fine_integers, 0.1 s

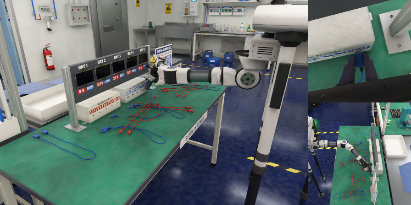R 919 -275 46, 49 -4 -87, -6 -100 2, 19. Base. Camera 165 1074 587, 42 -82 -39, -89 -46 -1
91942,-27503,4555,30097,-857,7839,1885,0,0,0

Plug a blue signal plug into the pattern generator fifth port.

93012,-27496,4548,30034,-837,7994,960,11,-19,-1
